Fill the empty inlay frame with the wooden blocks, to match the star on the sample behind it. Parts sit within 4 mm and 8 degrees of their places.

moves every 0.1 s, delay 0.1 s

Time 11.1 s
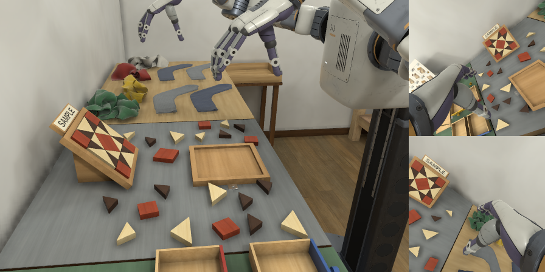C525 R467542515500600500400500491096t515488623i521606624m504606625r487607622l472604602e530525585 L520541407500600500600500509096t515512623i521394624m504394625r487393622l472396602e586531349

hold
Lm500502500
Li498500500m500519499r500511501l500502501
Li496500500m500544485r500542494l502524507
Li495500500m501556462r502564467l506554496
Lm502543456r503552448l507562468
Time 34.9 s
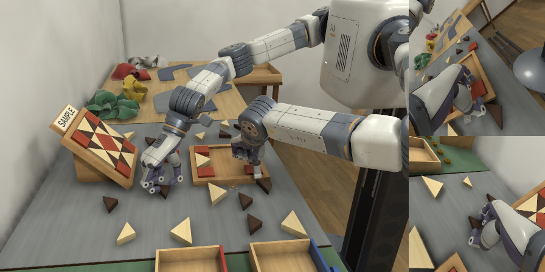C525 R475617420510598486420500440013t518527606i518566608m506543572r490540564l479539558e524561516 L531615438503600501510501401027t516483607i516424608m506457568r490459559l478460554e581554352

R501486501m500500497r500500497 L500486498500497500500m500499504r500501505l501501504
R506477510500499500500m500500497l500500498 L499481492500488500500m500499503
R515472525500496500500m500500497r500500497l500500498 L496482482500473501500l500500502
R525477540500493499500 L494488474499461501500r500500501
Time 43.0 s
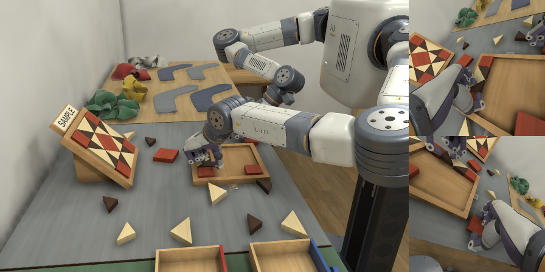C525 R536618488500600500400500503023t516520607i517573607m506543574r490540566l478539559e521556558 L502614443514598514575499434013t518473607i517434608m506455563r490457556l478458550e568557360

Rt500498500i500499500 Lt499510500i499488499m500501503r500501502l500501501
R500500500t500501499i500497499m500500499r500500499 Lt498508500i499490500m500500506r500504504l501502505
Rt500504498i501495498m500500497r500500497l501500497 Lm500500506r500501505l500501504
Rt500505498i501495498 Lm500500506r500501503l501502504
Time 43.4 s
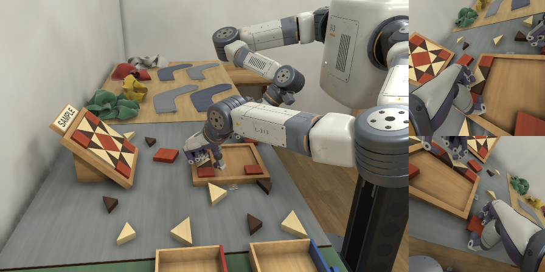C525 R536618488500600500400500503022t517520607i517571608m506543573r490540565l478539559e520555558 L502614443514598514575499434028t517483607i516424608m506456567r490459558l478460553e568557360

R500495500t500505499i501492498m500500497r500500497e498492498 L500495499500499500500m500501505r500499505l500501504
R500485499t500506498m500500497r500500497l501500498e495478493 L501487497500498500500m500501504l501501504
R496478489500498500500m500500497l500500498e492464484 L503482487498489502500m500500503l500500503
R490476473500495500500m500500497r500500497l500500498e491452473 L508483471495475504500r500500502
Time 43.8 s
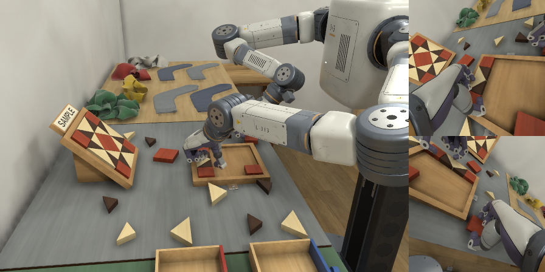C525 R536614487500600500400500503022t517520607i517571608m506543569r490540561l479539556e518547555 L502611442513598514577499436028t516483607i516423608m506457573r490459564l479461558e570554358

R485482464501493500500m500500497r500500497l500500498e494464472 L511489457492464504500l500500501
R485491462501492500500 L512495452491459504500r500501501
R488501470500494500500m500500497r500501498l500501498 L510501458492462503500r500501501
R491506482499496500500e500507491 L507506466492468502500
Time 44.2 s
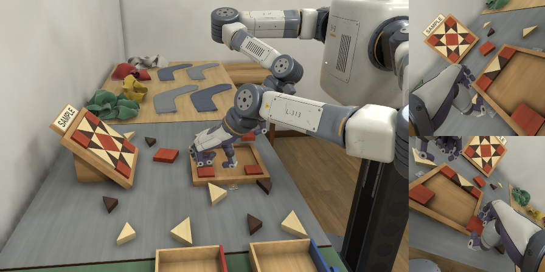C525 R530608473500600501400500493022t517520607i517571608m506543566r490540559l479539553e517537544 L506607425502600507598500482029t516483607i516423608m506456574r490459565l478461559e582552352

R495506492e500510499 L504510476494478500500
Rm500501498r500501499l500501499 L502511487497489499500
L501510495498496499500
R501501500 L501506499
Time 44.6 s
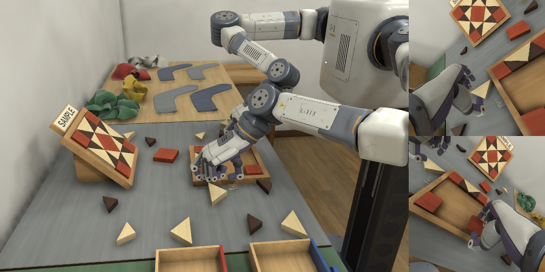C525 R528610469500600500400500491022t517520607i517571608m506544564r490541557l478541552e517540543 L507610416500600501600500509029t516483607i516423608m506456574r490460566l478461559e583553351

Rm500501500r499501499l500501499
hold
hold
Rr500502499
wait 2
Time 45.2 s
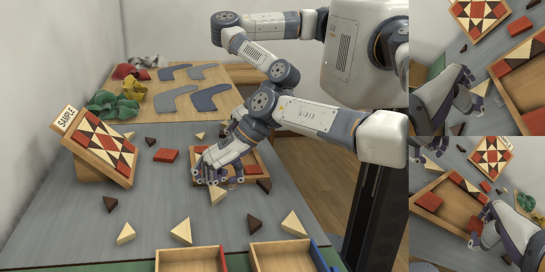C525 R528610469500600500400500491023t517520607i517571608m506545563r490543556l478542551e517540543 L508612416500600500600500510029t516483607i516423608m506456574r490460566l478461559e582553352

R500500500498499500500 L500503500
R500501500496498500500 L500506501
R500503501496498500500 L500509501501499501500
R500505501 L500511501
R500508500 L500511500500500500500
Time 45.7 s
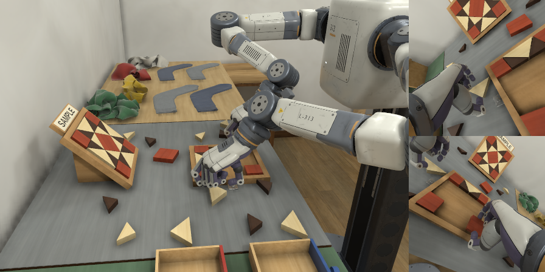C525 R528611469500600496401499488023t517520607i517571608m506545563r490543555l478542551e517541546 L508614416500600500599500510029t516483607i516423608m506456574r490460566l478461559e583555352

R500510500 L500508500
R500509500 L500505500
R500506500 L500503500
R500503501
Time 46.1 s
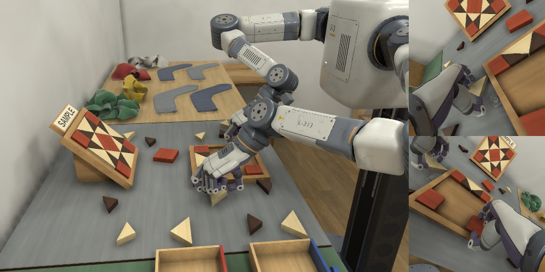C525 R528614469500600496401499488023t517520607i517571608m506545563r490543555l478542551e517543546 L508617416500600500599500510029t516483607i516423608m506456574r490460566l478461559e582556352

R501502501
hold
hold
hold
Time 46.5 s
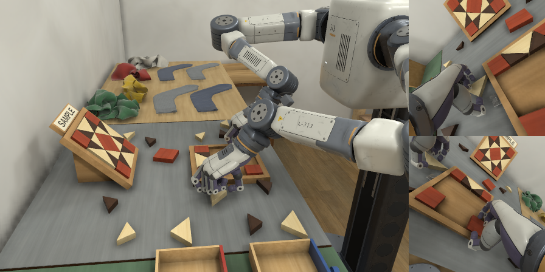C525 R529615470500600496401499488023t517520607i517571608m506545563r490543555l478542551e517544546 L508618416500600500599500510029t516483607i516423608m506456574r490460566l478461559e582556352

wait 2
Rt500503499i501496498 Lt501494500i500505500
Rt499500500i500499500 L500499500
Rt500498500i500502500 Li501505500
Rt499496500i499504500 Li501505500
Rt500497500i499505500m500500501 Lt499503499i500501499
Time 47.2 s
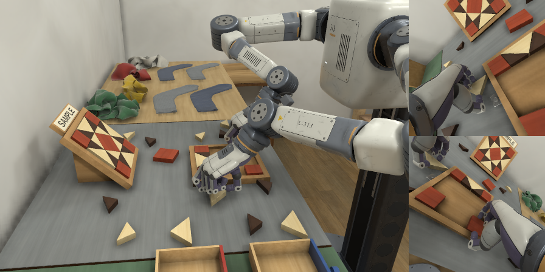C525 R529615470500600496401499488024t517519607i517572608m506545563r490543555l478542551e517544546 L508617416500600500599500510022t517478607i517427608m506456574r490460566l478461559e582556352

Rt500499500i500503500m500499505r500499502l500499501 Lt499500499i500503499m500500499r500500499l501500499
Rm500498507r500498506l501498505 Lt500496498i501505498m500500497r500500497l501500497
Rm500498508r500498504l500498504 Lt500494499i501506498
R499495500i500500499m500500506r500498507l501498506 Lm500500497r500500497
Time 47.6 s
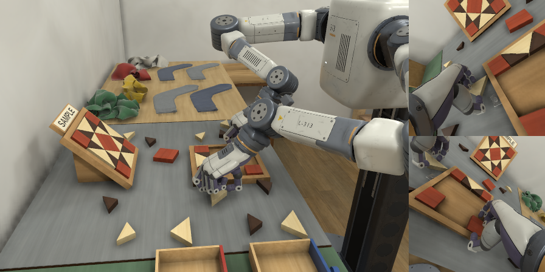C525 R529615470500600496401499488027t517517607i516576608m506543569r490542559l478540554e517544546 L508617416500600500599500510022t517480607i517429608m506456572r490460564l479461558e582556352

R499485501 Lt500493498i501508498m500500497r500500497l501500497
R488478503500498500500m500501502r500499505l501499504 Lm500500497
R469477507500496500500r500500502 Lm500500497r500500497
R451482512501494499500m500500501r500500502 L500496500m500500497r500500497l500500498
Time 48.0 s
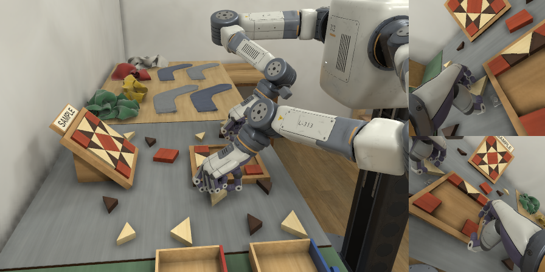C525 R523607471500600496401499486027t517518607i516576607m506544573r490540565l479539559e517537551 L508617416500600500599500510022t517479607i517429608m506456568r490460560l480461554e582556352

R440491515501493499500r500500501 L500487500
R435498516501492500500 L500474504500503500500i501508497m500500497r500499498l500499498
R434500516501492501500 L501462511500510500500
R435500516501492501500 L503465525500522500500
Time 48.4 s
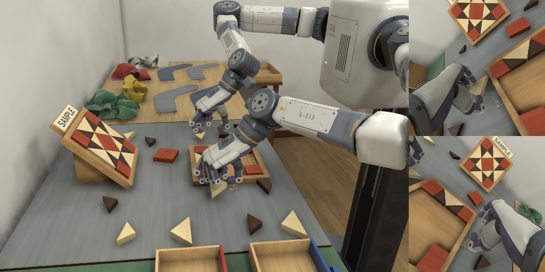C525 R500605477501600498403500476027t517518607i516576607m506544574r490540566l479539559e519533563 L508610417500600500600500507022t517479607i517429608m506456565r491460558l479460552e583554352

R434500516501492501500 L504481541500535500500t500494498m500499498r499499499l500499499e488491503
R435501515500493500500 L505496551500543500500e481496507
R438502515500493500500 L504500552500546499500
R447506513501494501500 L505501553500547499500r500499499l500499499
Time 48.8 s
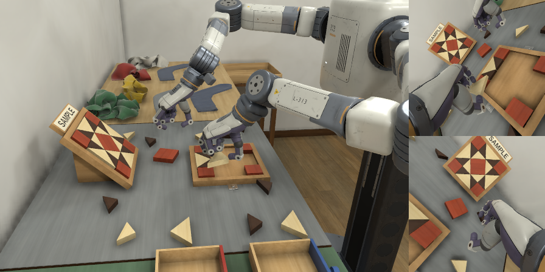C525 R473605483501600499406501466027t517518607i516576607m506544574r490540566l479539559e521531568 L510603434500600500590500457022t517479607i517429608m506455563r490459557l479459551e578550353

R459511510501495501500 L505500553501546500500
R473515506500497501500 L505501552501545500500
R487515503500498501500 L504500550501543500500
R497512500 L504504543501537500500
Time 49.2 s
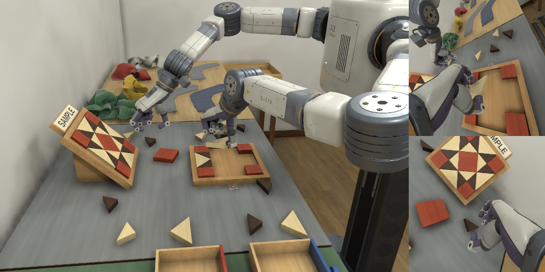C525 R457609487501600500408501460027t517518607i516576607m506544574r490540566l479539559e520535566 L512603456500600499544499410022t517479607i517429608m506455563r490458556l478458551e564551361

L503512531501527500500
L503517519500517500500
L501516508500508500500e494506508
L500511502
